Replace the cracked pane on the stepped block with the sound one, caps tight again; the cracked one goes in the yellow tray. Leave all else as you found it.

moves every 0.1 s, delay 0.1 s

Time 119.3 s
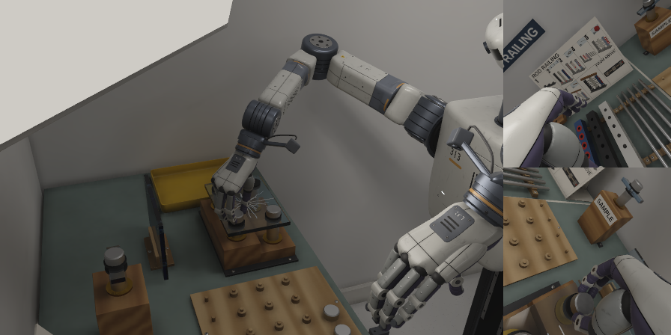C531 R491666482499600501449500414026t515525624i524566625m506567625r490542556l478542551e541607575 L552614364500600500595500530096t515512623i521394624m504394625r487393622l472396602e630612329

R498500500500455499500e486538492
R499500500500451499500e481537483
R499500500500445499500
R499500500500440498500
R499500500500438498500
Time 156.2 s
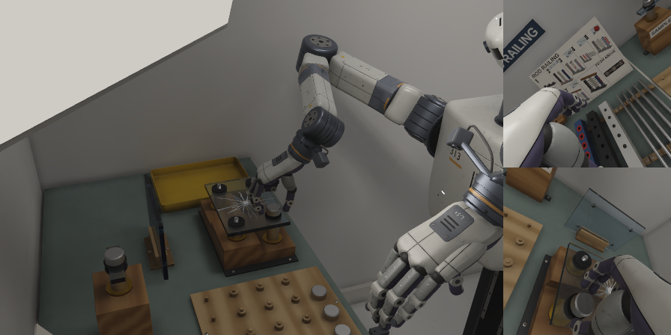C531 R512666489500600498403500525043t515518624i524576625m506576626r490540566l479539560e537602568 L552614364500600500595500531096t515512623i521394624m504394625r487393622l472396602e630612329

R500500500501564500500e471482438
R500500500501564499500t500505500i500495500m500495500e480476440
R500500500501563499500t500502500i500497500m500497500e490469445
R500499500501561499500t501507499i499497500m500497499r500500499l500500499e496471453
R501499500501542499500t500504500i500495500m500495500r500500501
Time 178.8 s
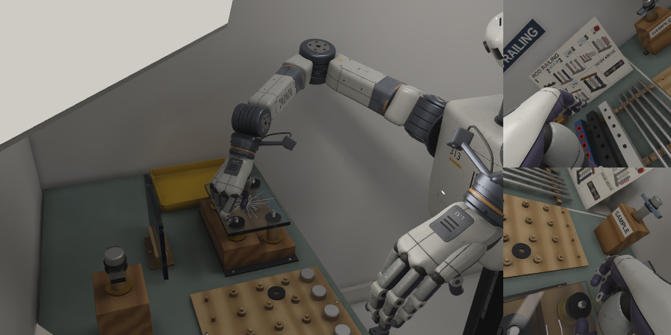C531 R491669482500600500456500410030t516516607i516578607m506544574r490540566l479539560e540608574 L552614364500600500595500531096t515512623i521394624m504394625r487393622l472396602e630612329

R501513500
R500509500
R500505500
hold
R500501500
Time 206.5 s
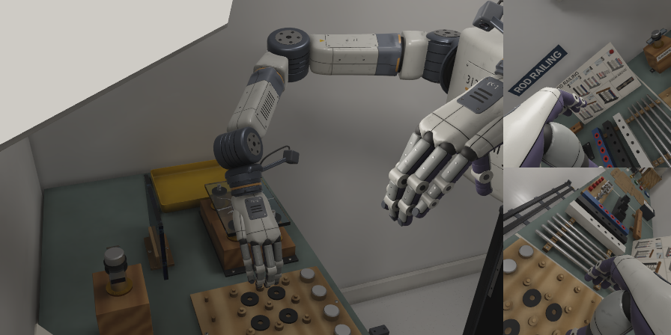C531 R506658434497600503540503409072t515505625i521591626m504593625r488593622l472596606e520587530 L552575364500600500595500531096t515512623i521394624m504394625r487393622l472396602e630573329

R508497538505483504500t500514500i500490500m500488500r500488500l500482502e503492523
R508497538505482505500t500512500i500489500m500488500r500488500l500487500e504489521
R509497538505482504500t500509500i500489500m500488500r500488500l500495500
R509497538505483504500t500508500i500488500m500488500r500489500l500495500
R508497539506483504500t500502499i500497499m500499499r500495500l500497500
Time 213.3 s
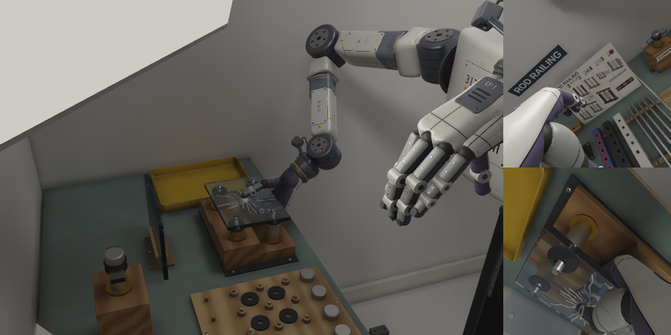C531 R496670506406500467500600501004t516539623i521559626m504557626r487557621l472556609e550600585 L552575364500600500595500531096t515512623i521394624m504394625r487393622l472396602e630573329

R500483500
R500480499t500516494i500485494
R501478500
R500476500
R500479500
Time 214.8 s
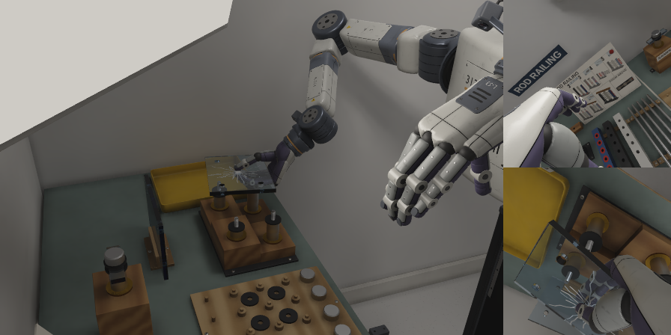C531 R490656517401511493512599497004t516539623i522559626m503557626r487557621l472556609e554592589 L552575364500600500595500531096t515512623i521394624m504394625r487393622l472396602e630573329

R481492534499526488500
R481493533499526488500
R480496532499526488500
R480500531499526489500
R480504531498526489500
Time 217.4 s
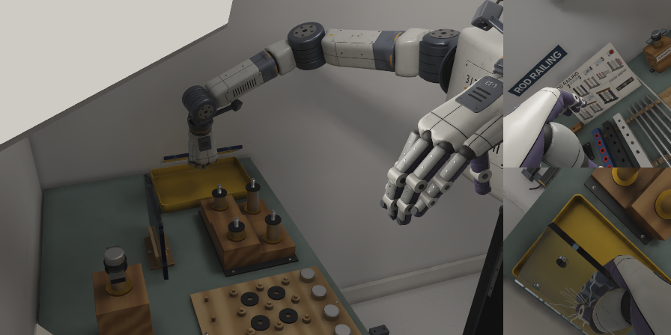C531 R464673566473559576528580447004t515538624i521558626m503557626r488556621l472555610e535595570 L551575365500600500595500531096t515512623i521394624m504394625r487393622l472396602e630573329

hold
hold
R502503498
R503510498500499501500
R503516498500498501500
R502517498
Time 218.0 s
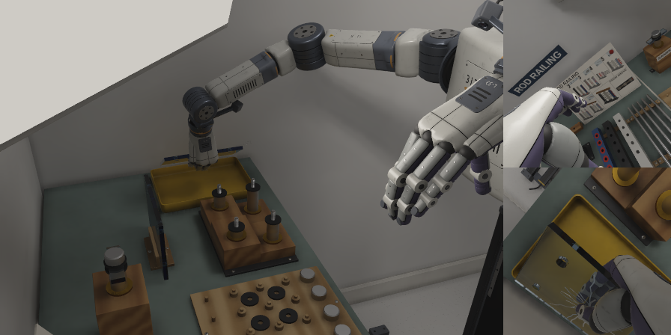C531 R464676565473559576528580447004t515538624i521558625m503557625r488556621l472555609e535597570 L552575364500600500595500531096t515512623i521394624m504394625r487393622l472396602e630573329

R502515499t498515495l500499500
R502511499500499501500
R502508499
R501508499t498512496i500490496m501492496r500498499
Rt500504499i500497499m500497499r500499500
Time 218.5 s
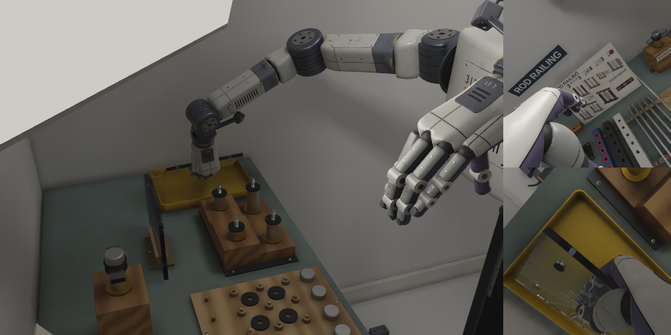C531 R465684565471559575529580448005t515537624i521558625m503557625r488556621l472555610e535600568 L552575365500600500595500531096t515512623i521394624m504394625r487393622l472396602e630573329

Rt500499500i500501500m500501500r500501500l500502500
Rt500497500i500503500m500503500r500504500
Rt500496500i500503500m500503500r500504500l501503500
Rm500501499l500503500
hold
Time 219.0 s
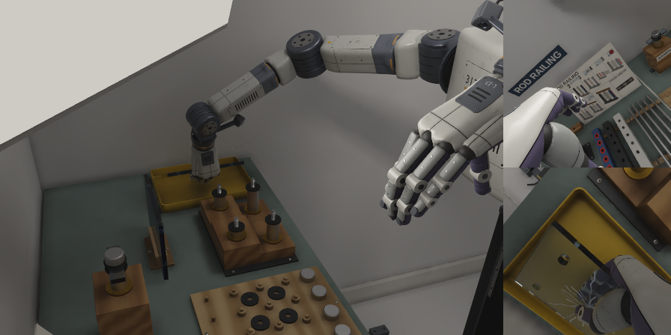C531 R464684565471559575529580448015t515534624i521564626m503563627r488562622l471561610e535600568 L552575364500600500595500531096t515512623i521394624m504394625r487393622l472396602e630573329

Ri499498499l500500499
Rt500496500i499500499m500502498r501502499l500503499
R501497500499502501500i500500498m501502498r500503499l501508499
R501496499498504503500t500495500i500501498m501502498r500504499l501507499
R502493498497505504500i501500499m502501499r500504499l501507499
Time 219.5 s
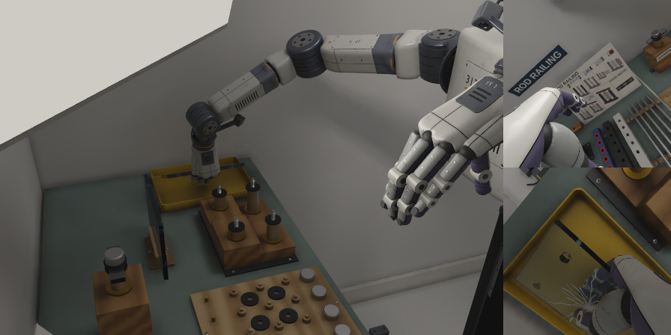C531 R465684565472559576525581446023t515529624i520567625m504566625r488566621l472569609e535600568 L552575364500600500595500531096t515512623i521394624m504394625r487393622l472396602e630573329

R503491497495506504500r500501500l501504499
R504490494491504501500
R504489491489502498500t500498500i500500499m500500499r500501501l501502500e505492508
R504490489487500496500l500500501e502493505
R504491489487500496500t500494500i500503499m500503499r500503500l499502501
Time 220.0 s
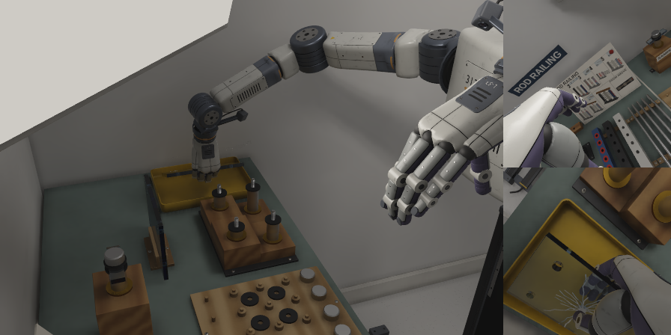C531 R466680562476569568523573435028t515527624i521570625m505570625r488570622l473573609e537597572 L552575365500600500595500531096t515512623i521394624m504394625r487393622l472396602e630573329

R503495490486500496500i500503500m500503500r500503499
R503499492486500495500
R502504494486500495500i500501501
R502507495487500496500t500497500i500502501m499503501r500503500l500502500
R502509497488500496500
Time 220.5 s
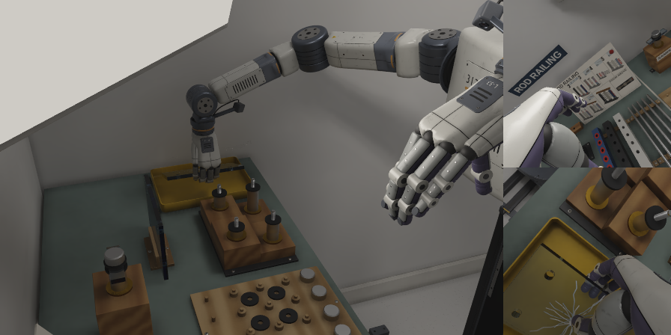C531 R468681558482584552528555421036t515522624i521573625m504573625r488573621l472577609e538599573 L552575364500600500595500531096t515512623i521394624m504394625r487393622l472396602e630573329

R501510498489500497500
R501510499490500497500l501499500
R501510499491501497500t500497500i500502500m500502500r500502500l501500500
R501510499491500497500
R500509499492500498500t501496500i500503499m500503499r500503500l500502500
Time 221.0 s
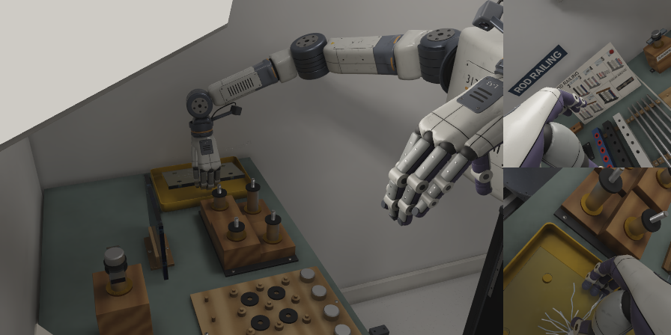C531 R468687556487592537531540414044t514518624i521578626m504576626r488577622l473580609e537603570 L552575364500600500595500531096t515512623i521394624m504394625r487393622l472396602e630573329

R501508499492500498500m500502499r500502500
R501506497492500498500m500502500r500502500
R502504495493500498500t500499500i499499500
R503501492495500498500r500499500
R503500492497500499500i499498500
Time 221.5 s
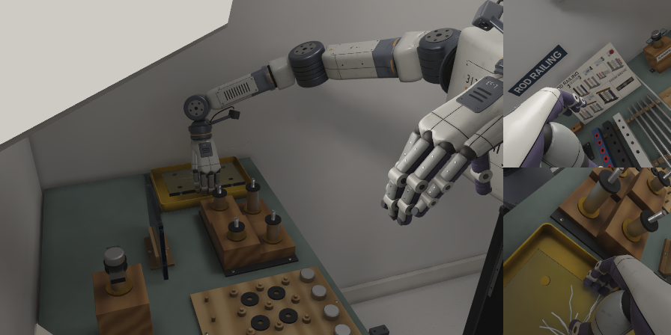C531 R469690554490596527532529410049t515515624i521580625m504579625r488580622l473581609e536607567 L552575364500600500595500531096t515512623i521394624m504394625r487393622l472396602e630573329

R503500493497500499500i500499500m500499500
R502501496r500499500
hold
hold
hold
R500492499m501502500
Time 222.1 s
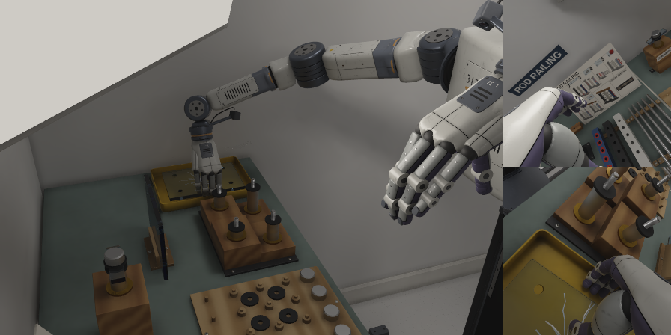C531 R470690552491597524532526409047t515515624i521579625m504577625r488579622l473581609e537607568 L552575364500600500595500531096t515512623i521394624m504394625r487393622l472396602e630573329

R500483499t500506500i500495500m501496500r500494500l500494500
R499472497500501500500t500510500i500489500m500495500r500489500l500489500
R499466496500504500500r500495500l500495500e504481512
R495459489498512501500t500504500i500496500m500495500r500495500l500495500e506479514
R492454483497521502500t500499500m500498500e508479516
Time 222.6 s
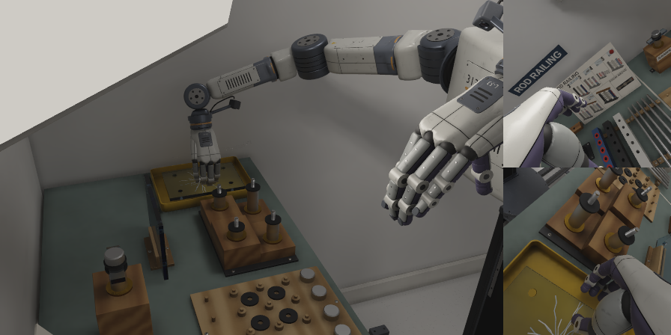C531 R469677550492597524526525407031t515524624i521569625m504572625r488571622l473573609e539600573 L552575364500600500595500531096t515512623i521394624m504394625r487393622l472396602e630573329

R490450476495528502500t500504499i500498500m500498500e510481516
R488448472495531502500t500502500i500498500m500498500e508480513
R486452466494533502500t500507499i500497500
R484457460494534503500t500498500i500501500m500499500
R482468453494535503500t500506498i500496499m500498499
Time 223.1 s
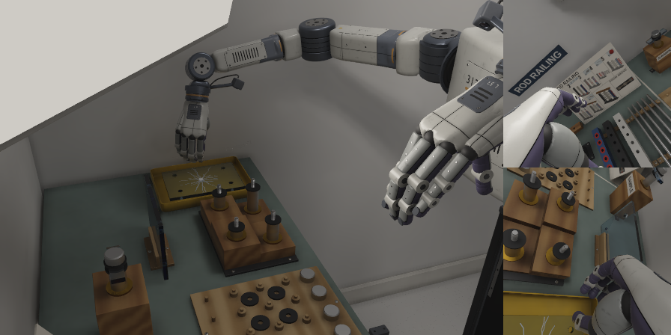C531 R463654536499598518477517404025t515528624i521567625m504568625r488569622l473571609e542592578 L552575364500600500595500531096t515512623i521394624m504394625r487393622l472396602e630573329

R479478448494535503500t500498501i500501500m500499500
R478490445494534503500
R477498444494532503500e483495479
R477503443494531503500e478495472
R478504443494531503500
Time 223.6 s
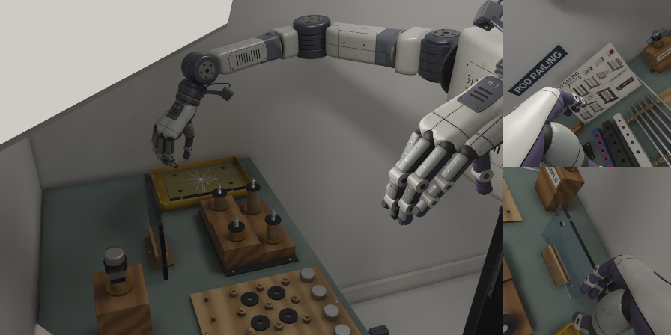C531 R453649510502600509429507429027t515526625i521568625m504568625r488569622l473571609e535589570 L552575364500600500595500531096t515512623i521394624m504394625r487393622l472396602e630573329

R478505443494531503500
R479504446495529503500
R483504457496524502500
R488502469497517501500
R494501485498509501500
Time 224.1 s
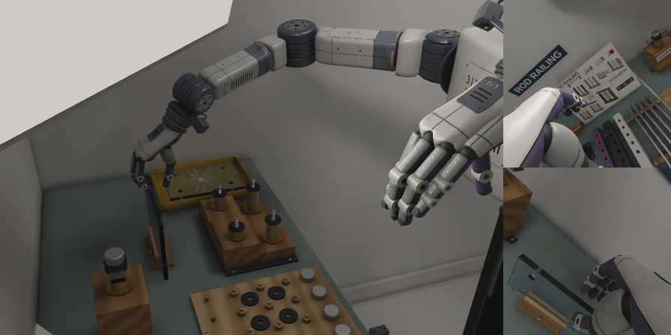C531 R444651485500600500406500466027t515526625i521568625m504568625r488569622l473571609e526589553 L552575364500600500595500531096t515512623i521394624m504394625r487393622l472396602e630573329

hold
R500500501500501500500
hold
hold
hold
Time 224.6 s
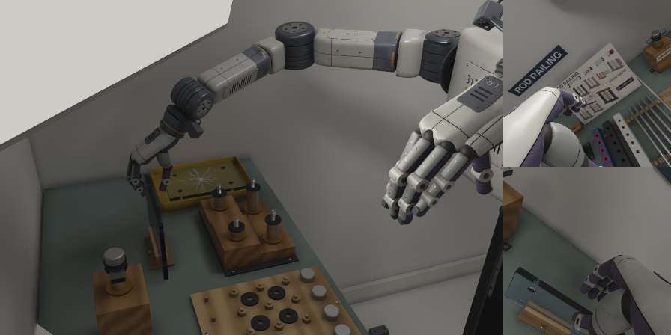C531 R444651485500600500405500468027t515526625i521568625m504568625r488569622l473571609e525590551 L552575364500600500595500531096t515512623i521394624m504394625r487393622l472396602e630573329

hold
hold
R499501501
hold
hold
hold
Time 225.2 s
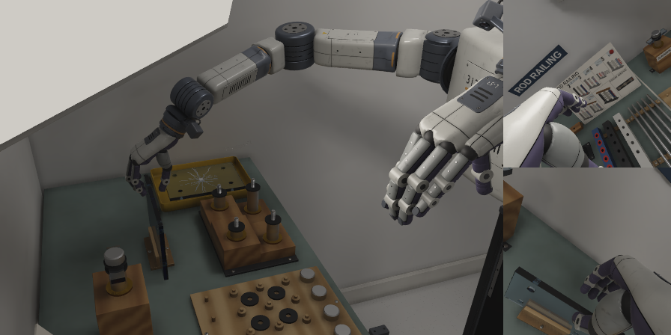C531 R444651485500600500405500468027t515526625i521568625m504568625r488569622l473571609e525590551 L552575364500600500595500531096t515512623i521394624m504394625r487393622l472396602e630573329

R500507500
R500514501
R500524501
R499530500e500510496
R500535500e499512494
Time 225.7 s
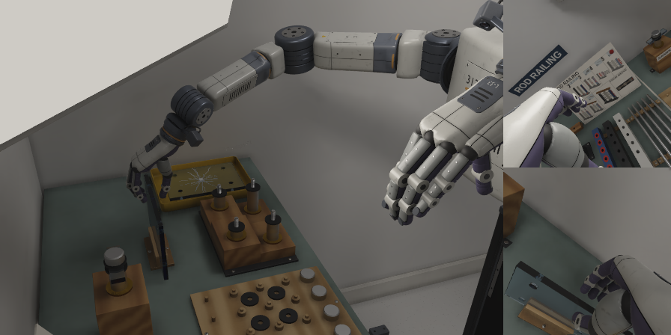C531 R444661485500600500405500468027t515526625i521568625m504568625r488569622l473571609e525593550 L552575364500600500595500531096t515512623i521394624m504394625r487393622l472396602e630573329

R500537500e499514493
R500533500
R500529500
R500521499
R500516500
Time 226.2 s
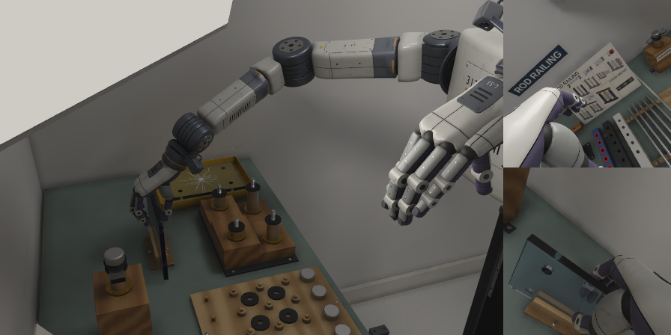C531 R444674485500600500405500468027t515526625i521568625m504568625r488569622l473571609e524600547 L552575364500600500595500531096t515512623i521394624m504394625r487393622l472396602e630574329

R500508500
hold
R500500500
Rt500506500i500496500m500495500r500495500l500495500
hold
Rm500495500r500494500l500495500
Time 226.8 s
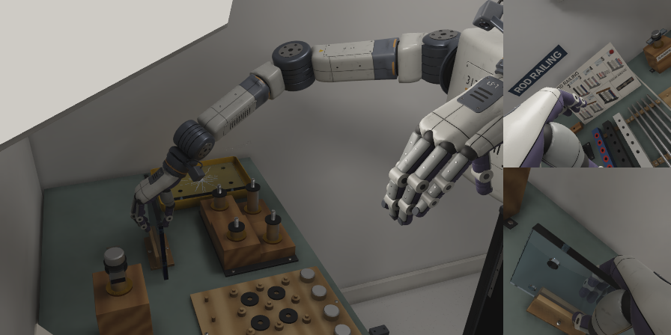C531 R444676485500600500405500468022t515529625i521566625m504565625r488567622l473568609e524601546 L552575364500600500595500531096t515512623i521394624m504394625r487393622l472396602e630574329

Rt500505500i500496500m500495500r500494500l500495500
Rt500505500i500496500m500495500r500494500l500495500
Rt500505500m500495500r500494500l500495500
Rt500505500i500496500m500495500r500494500l500495500
Rt500501500i500496501m500500499r500494500l500495500
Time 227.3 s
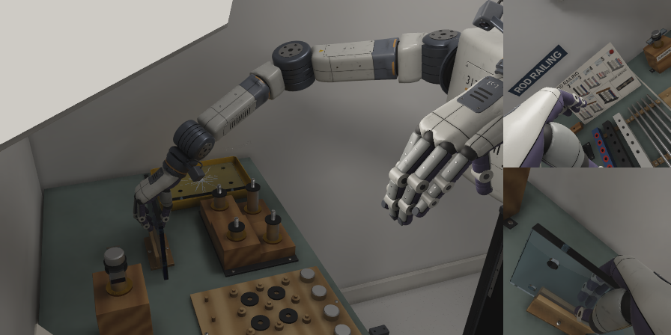C531 R444676485500600500405500468009t515535625i521561625m504558626r488558622l473561609e524601546 L552575364500600500595500531096t515512623i521394624m504394625r487393622l472396602e630574329

Ri500496500m500501499r500500499l500495500
Ri500495500l500495500
Ri500495499l500496500
Rt500511497m500498500r500498499l500499500
Rt501520493i500492497m500496499l500499499
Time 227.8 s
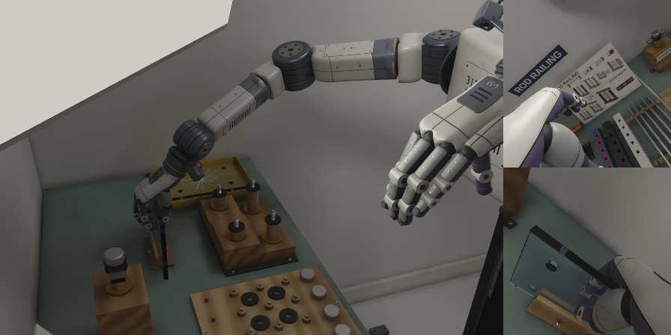C531 R443676485500600500405500467008t515534625i521556626m504559625r487558621l472555610e524601546 L552575364500600500595500531096t515512623i521394624m504394625r487393622l472396602e630574329

Rt502526490i500489495m500495498
R500500500t502524491r501498499l501498499
R500497500i499487495m500495498
R500493500
R499488500
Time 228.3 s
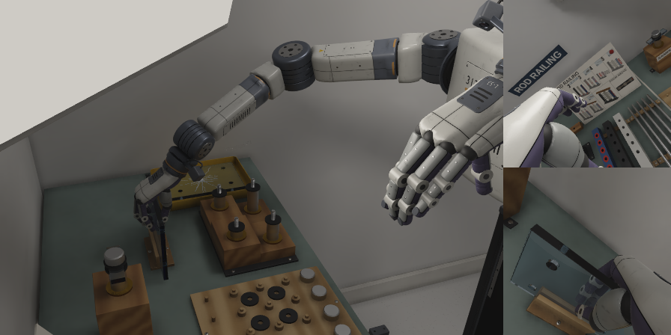C531 R444676485500600500406500467005t515537625i522557626m504557625r488557621l473556609e524601547 L552575364500600500595500531096t515512623i521394624m504394625r487393622l472396602e630574329

R499483500
R500478499
R501476499
R501476499
R500479499
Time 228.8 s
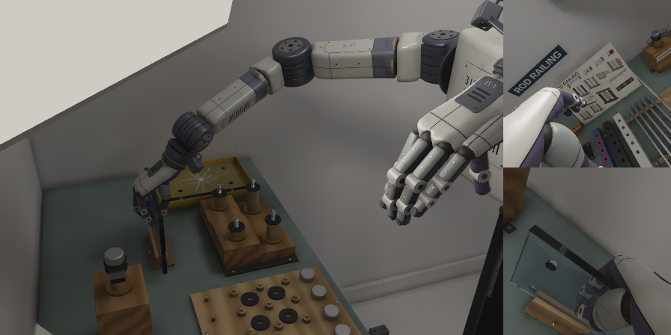C531 R444669485500600500406500467005t515537625i521556626m504557625r488557621l473556609e525597549 L552575364500600500595500531096t515512623i521394624m504394625r487393622l472396602e630574329

R500484500
Re499494500
R501494500
hold
hold
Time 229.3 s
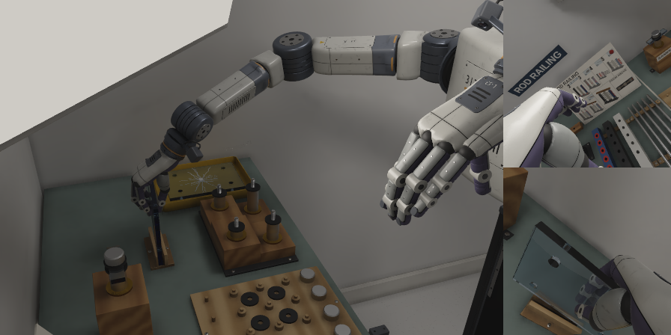C531 R443665485500600500405500468005t516537625i521557626m504557625r488556621l473554609e525595549 L552575364500600500595500531096t515512623i521394624m504394625r487393622l472396602e630573329

R503489501500498500500
R506479502500496500500
R509470503501491500500
R512468503502485498500
R513469504502476496500
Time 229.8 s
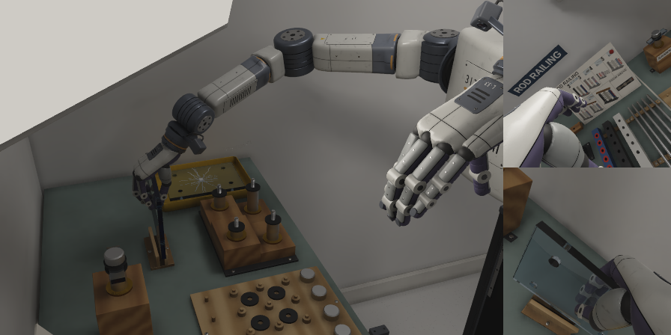C531 R446658486501600501408501460005t516537625i521557626m504557625r488556621l473554609e526592553 L551575364500600500595500531096t515512623i521394624m504394625r487393622l472396602e630573329

R514472504503469494500
R515476504505466494500t501522491i499485494r500499500
R516479503507466494500e496492494
R518481503509466494500e494492489
R519482504510465493500e494492486
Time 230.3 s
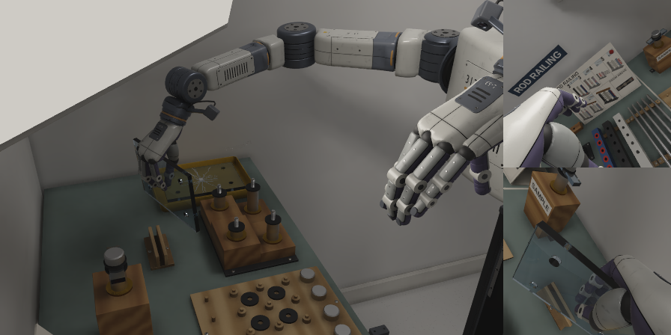C531 R453648488507599511439513422005t516537625i522557626m504557625r488556621l473554609e526589554 L551575365500600500595500531096t515512623i521394624m504394625r487393622l472396602e630574330

R520483504511466494500e494491486
R521487504513466496500e495490487
R522490504514467497500e496491488
R523491504514467498500e497492491
R524493505515468499500e498492494
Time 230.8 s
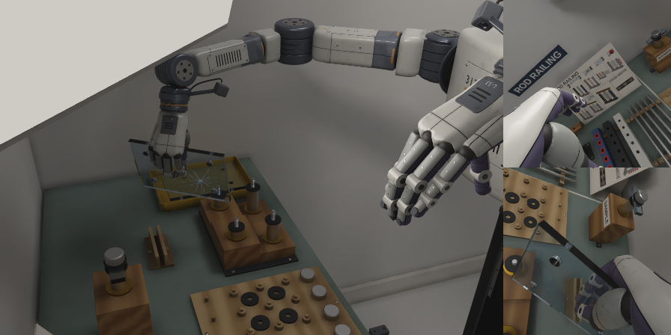C531 R462642491502594534491534406005t516537625i522557626m504557625r488556621l473555609e524585548 L552575364500600500595500530096t515512623i521394624m504394625r487393622l472396602e630573329

R524494505516468501500e499489496
R524496505516468503500
R525498505516468504500
R525499506516469506500t500521491i498484493m501495497l501499500
R525501507515469507500
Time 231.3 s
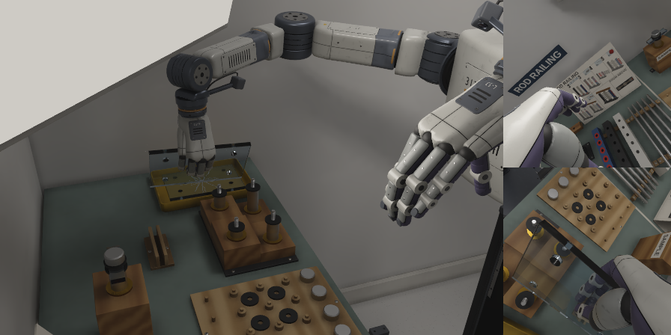C531 R472641495475582551536557426005t516538625i522558626m504557625r488556621l473555609e524581549 L551575364500600500595500531096t515512623i521394624m504394625r487393622l472396602e629574330

R524503507514470509500
R524504507513469510500e506492514
R524506507513470512500
R523507508512469513500
R523510508511470514500
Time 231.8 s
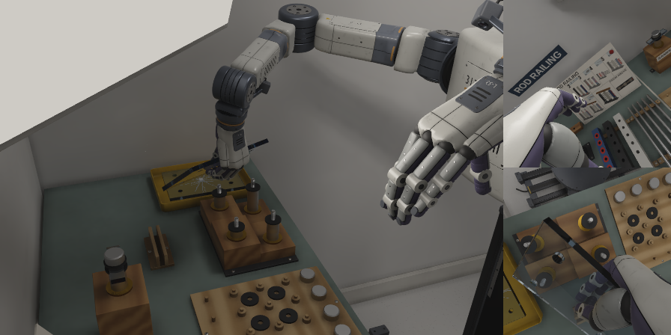C531 R481643498437563545552578465004t516539624i522558626m504558625r488557621l473555609e527579556 L552575364500600500595500530096t515512623i521394624m504394625r487393622l472396602e630573329

R521511509510470515500t499519492i498482493r500498499l502499499
R519512509508471516500
R518513509507470517500
R517515509505470518500l500501500
R515516509504470519500
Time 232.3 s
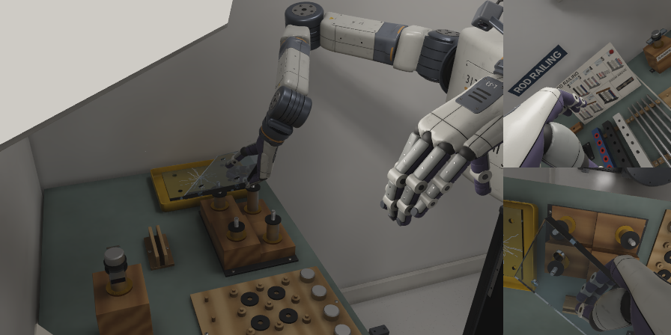C531 R489648501408537513537593502004t516539624i520559626m504558625r488556621l475555609e534583569 L552575364500600500595500531096t515512623i521394624m504394625r487393622l472396602e630573329

R513517509502471520500e525514532
R512517507501472519500e527515531 Le498501500
R511518505501479514500e524518525
R510519504500487509500t499517493m500493497e518520516
R508519504500493506500
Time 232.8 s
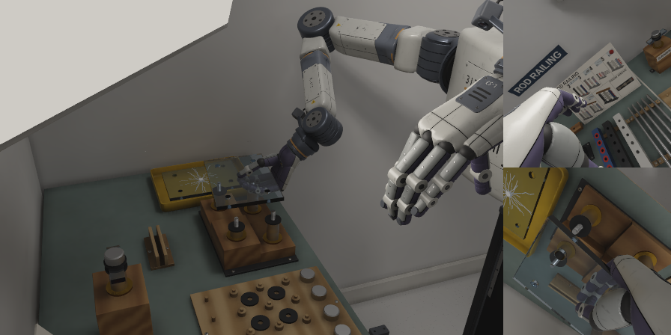C531 R495657503404511473507599514004t516539624i520559626m504558625r488557621l474556609e545591581 L552575365500600500595500530096t515512623i521394624m504394625r487393622l472396602e630574329

R506516503500495504500
R504509501500497502500
R502503500
hold
hold
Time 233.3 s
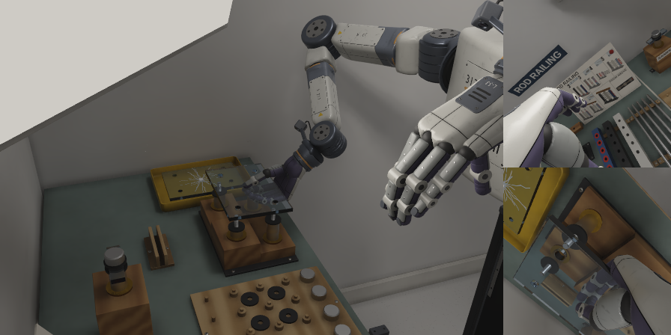C531 R497663504406506467502599514004t516539624i520559626m504558625r488557621l474556609e546594582 L552575364500600500595500531096t515512623i521394624m504394625r487393622l472396602e630574329

R500498500
Rt499517494l499499500
R500497500
hold
R500497499
hold
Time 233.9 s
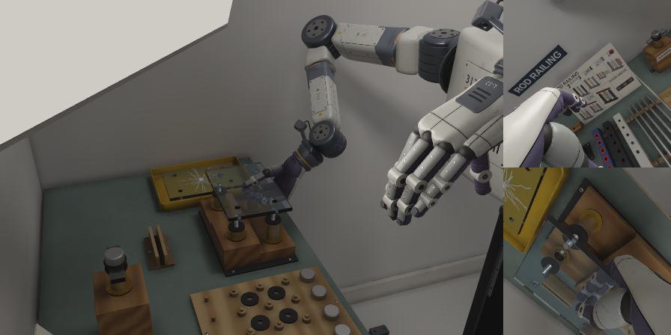C531 R497662504406506468502599514004t516539624i520559626m504558625r488557621l473556609e546594582 L552575364500600500595500531096t515512623i521394624m504394625r487393622l472396602e630574329

hold
hold
R500501501
R500504502
R500507502
R500508501
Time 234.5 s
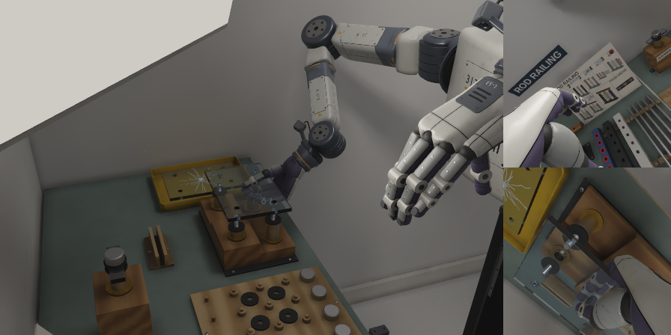C531 R497664505406506468502599514004t516539624i520559626m504558625r488557621l473556609e546595582 L552575364500600500595500531096t515512623i521394624m504394625r487393622l472396602e630574329

R500508500500500499500
R500508500
R501508500
R501508500
R501509500
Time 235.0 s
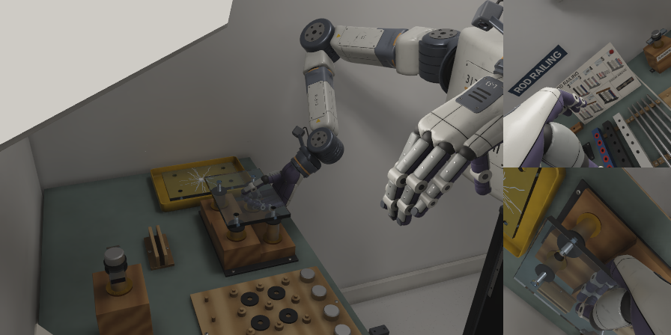C531 R496668505406507468503599514004t516539624i520559626m504558625r488557621l473556609e545597581 L552575364500600500595500531096t515512623i521394624m504394625r487393622l472396602e630574329

R500509500
R500508500
R501506499
Rt498516494i500480492l500498499
R501500500
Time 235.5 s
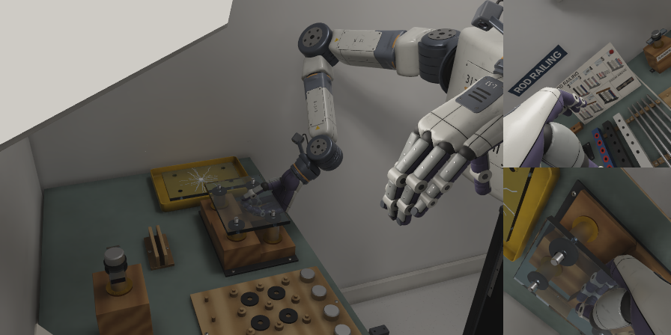C531 R496673505406507468503599514004t516539624i520559626m504558625r488557621l473556609e544599579 L552575364500600500595500531096t515512623i521394624m504394625r487393622l472396602e630574329

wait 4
R501499500
hold
hold
R501499500t498509497i498490497m500497499r500499500l501500500
Rt499500500i500499500m500500501r500501500l500501500
Rt500498500i500502500m500502500r500502500l500502500
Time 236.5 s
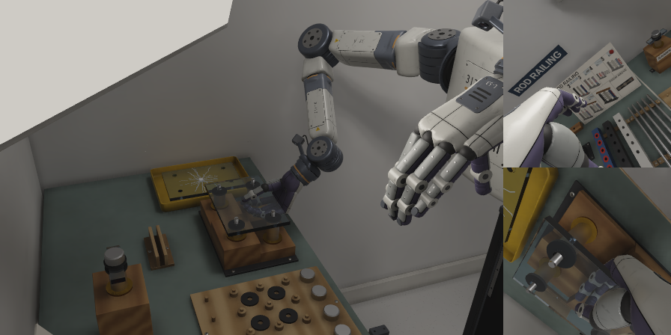C531 R496673505406507468503599514007t516538625i523560627m504559626r488557621l474556609e544599580 L552575364500600500595500531096t515512623i521394624m504394625r487393622l472396602e630574329

Rt500496500i501504500m500504500r500504500l500503500
Rt499489499i500508498m500510499r500510500l499510500
Ri499507498m500510499l499511500
Rt499493500i498504499m500505500r500505500
Ri499500500m500499501
